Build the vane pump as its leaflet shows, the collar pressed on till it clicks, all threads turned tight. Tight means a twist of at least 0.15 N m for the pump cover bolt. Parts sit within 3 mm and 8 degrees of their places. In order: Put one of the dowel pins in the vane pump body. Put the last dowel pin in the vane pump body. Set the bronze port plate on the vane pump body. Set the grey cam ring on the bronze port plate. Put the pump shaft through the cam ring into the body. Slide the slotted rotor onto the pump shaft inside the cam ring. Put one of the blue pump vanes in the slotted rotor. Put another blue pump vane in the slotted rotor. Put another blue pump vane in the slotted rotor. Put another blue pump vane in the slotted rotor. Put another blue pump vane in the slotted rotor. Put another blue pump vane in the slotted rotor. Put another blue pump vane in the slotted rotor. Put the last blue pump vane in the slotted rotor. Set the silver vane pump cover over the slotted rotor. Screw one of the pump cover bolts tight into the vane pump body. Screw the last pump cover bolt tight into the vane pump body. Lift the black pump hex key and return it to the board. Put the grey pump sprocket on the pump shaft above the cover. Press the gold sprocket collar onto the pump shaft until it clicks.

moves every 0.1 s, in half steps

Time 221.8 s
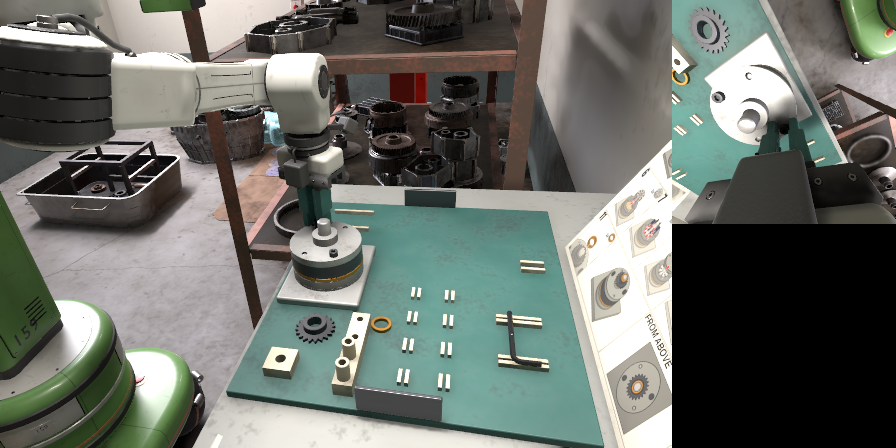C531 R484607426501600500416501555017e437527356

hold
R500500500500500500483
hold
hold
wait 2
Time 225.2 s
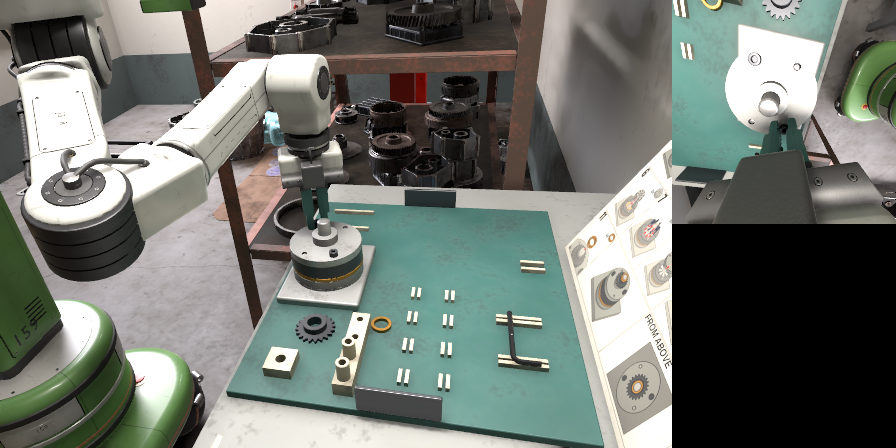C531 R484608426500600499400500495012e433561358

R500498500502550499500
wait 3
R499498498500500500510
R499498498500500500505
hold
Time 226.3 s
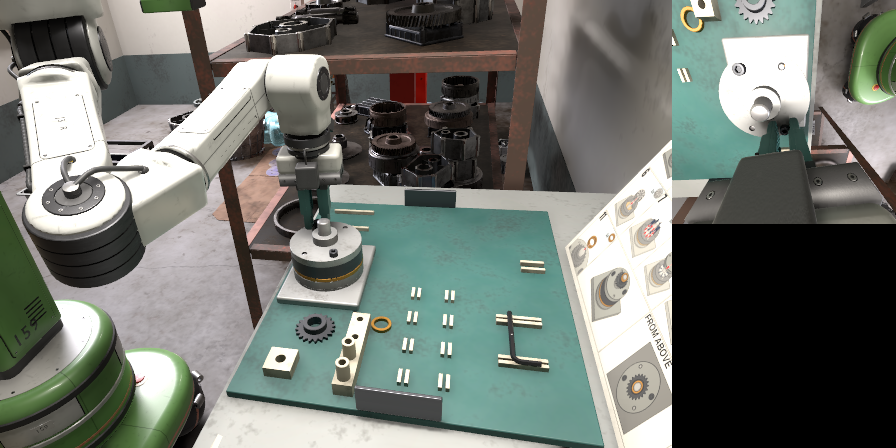C531 R484608426500600500400500508017e432563358

R500498500500426500500
R500498500500390500500
R498500501500378500500e503470494
R498500501500378500500
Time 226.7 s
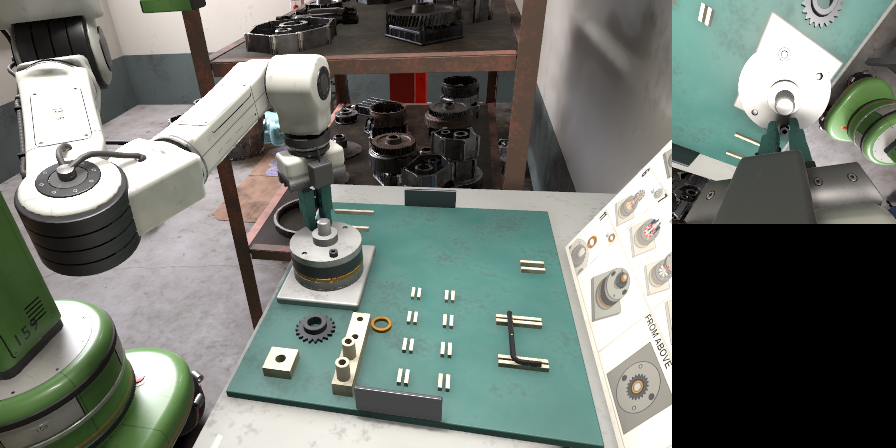C531 R484608426500600500417500444017e433558357

R500500500498378501500e505466493
R500500500498378501500
R500498500500378500500
R500498500500376500500e502470495
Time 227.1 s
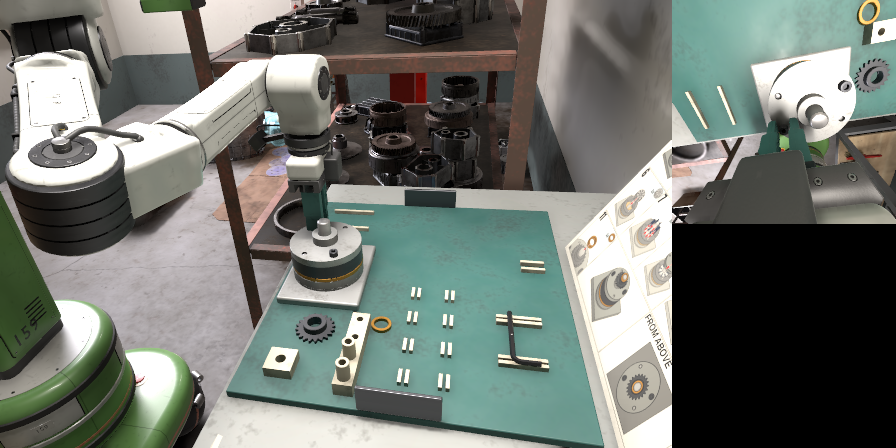C531 R484608426500600500491500400017e434552356

R500498500500376500500
R501500502500378500500
R500500500500378500500e504472498
R500500500500378500500
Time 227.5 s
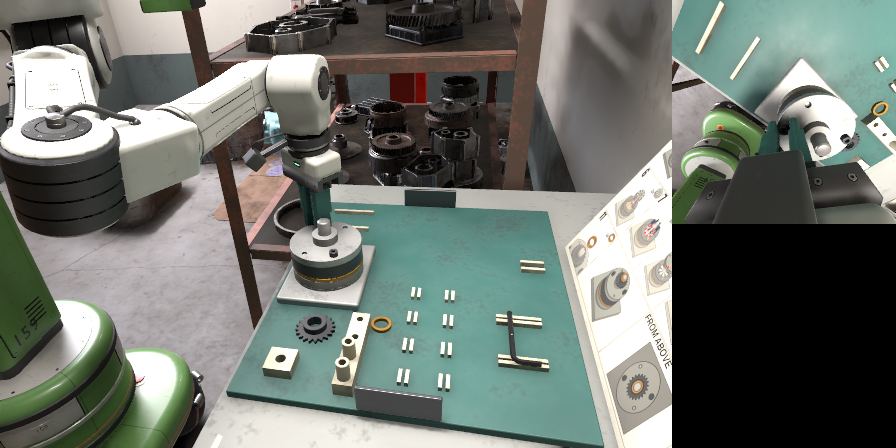C531 R484608426500600500571500430017e434546355

R498498501498378501500
R500498500498376501500
R500498500500376500500e504468500
R500500500500378500500
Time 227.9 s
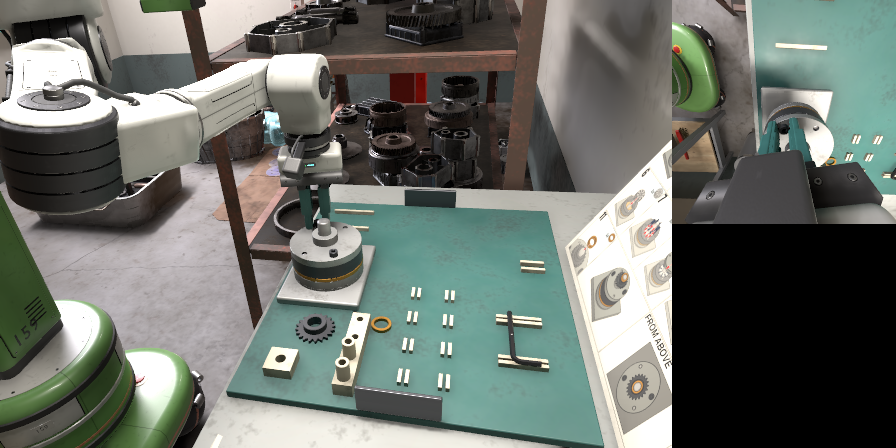C531 R484608426500600500599500512017e435540355

R500500500500378500500
R500500500500378500500
R500498500500378500500e503476501
R500498500500376500500
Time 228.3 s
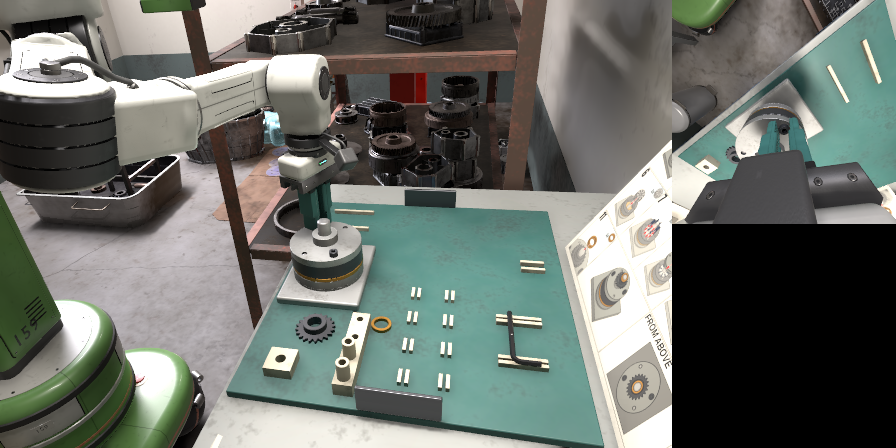C531 R484608426500600500554500584017e436535355

R500498500500376500500
R498500501500378500500e504474503
R498500501500378500500
R500500500500378500500
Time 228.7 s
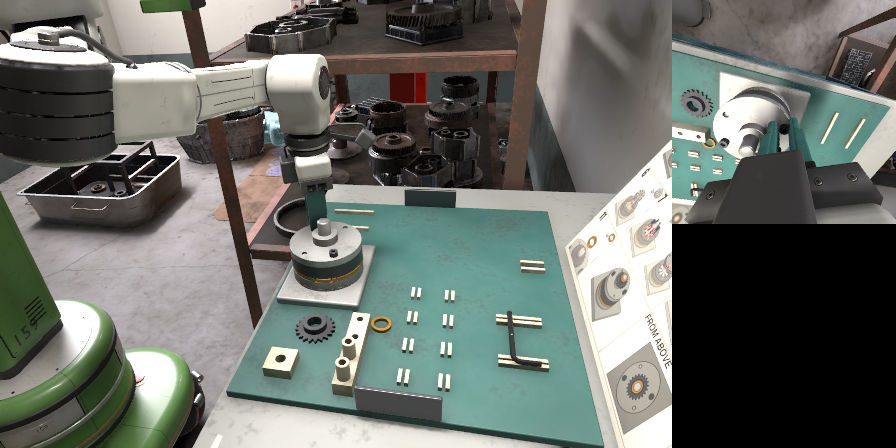C531 R484608426500600500469500595017e437530356

R500500500500378500500
R500498500500404500500e505478504
R500498500500450500500
hold
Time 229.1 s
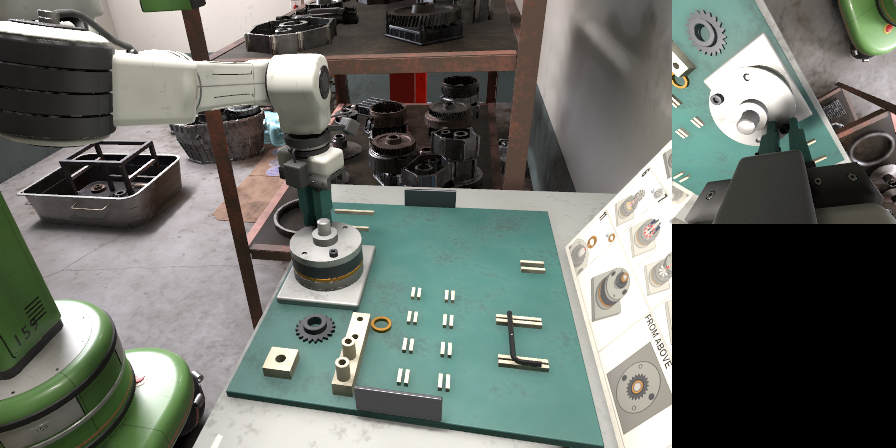C531 R484608426500600500417500556017e438526357

hold
hold
R500500500500500500483
hold
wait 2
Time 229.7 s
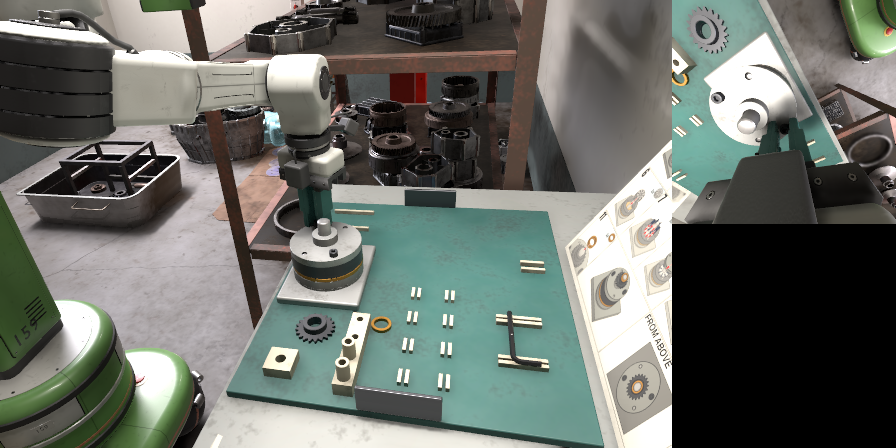C531 R484608426500600500417500555013e438527357

hold
hold
R499498498499528498500
R499498498499574498500
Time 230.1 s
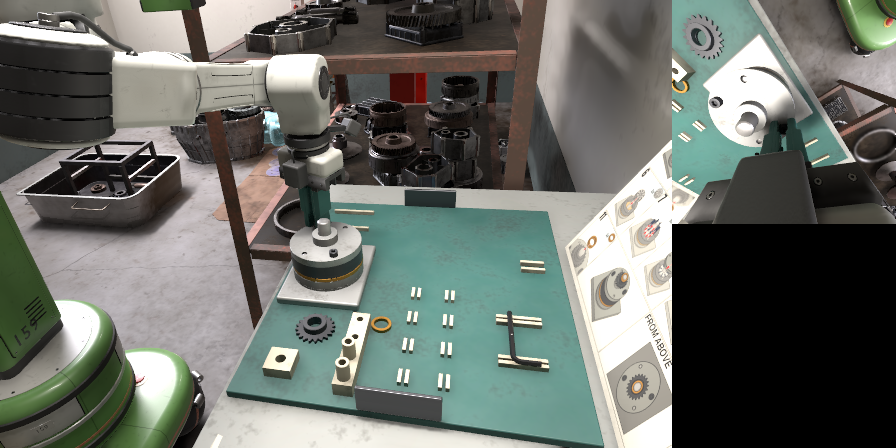C531 R484608426501600500425501567011e438527356

R499498498500608500500
R500498500500622500500
R500500500500624500500e495522496
R500500500500622500500
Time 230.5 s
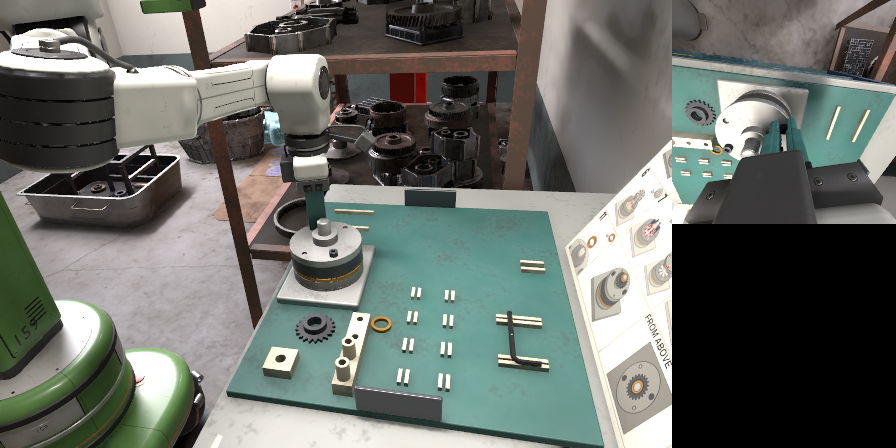C531 R484608426500600500503500600011e437532356

R500500500500622500500
R500500500502622499500
R500500500502624499500e497518499
R500500500502624499500
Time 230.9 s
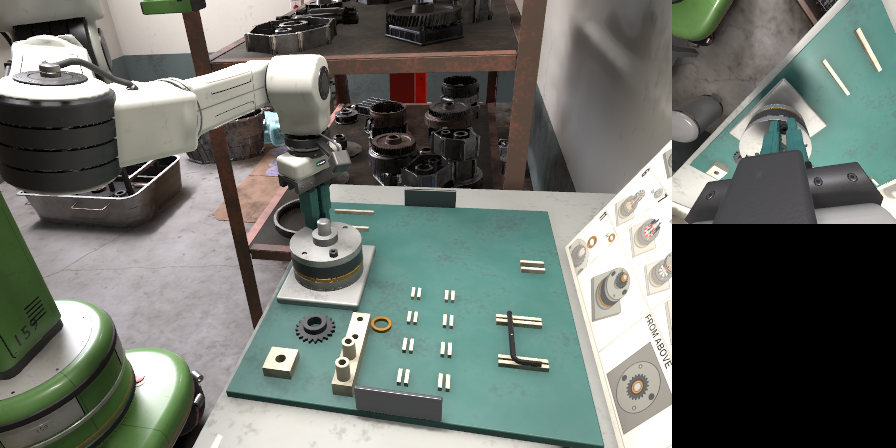C531 R484608426500600500579500561011e436537355

R500500500500622500500
R500500500500622500500
R500500500500622500500
R500500500500624500500
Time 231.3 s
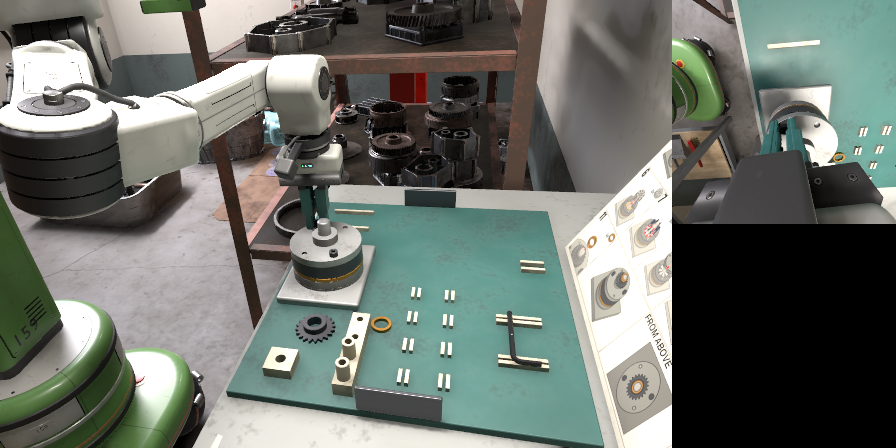C531 R484608426500600500597500477011e435542355

R500500500502624499500e493522499
R500500500501622497500
R500500500499622498500
R500500500500622500500
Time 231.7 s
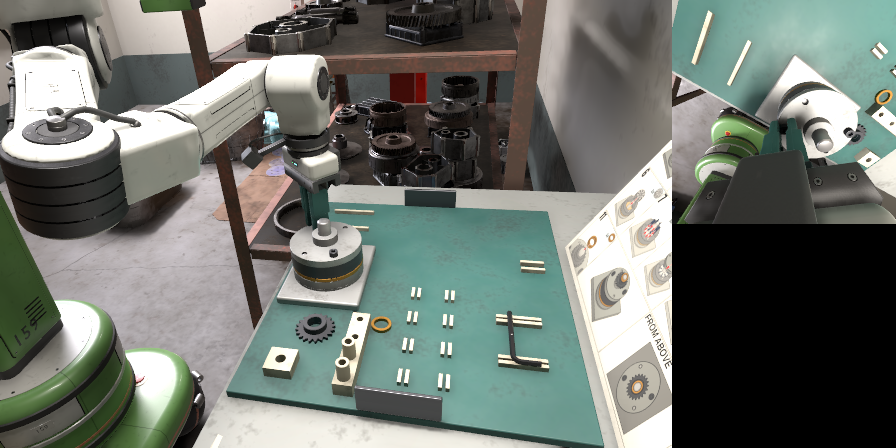C531 R483608426500600499544499410011e434548355

R500500500500622500500e496524500
R500500500502624499500
R502500499502624499500
R502500499502622499500
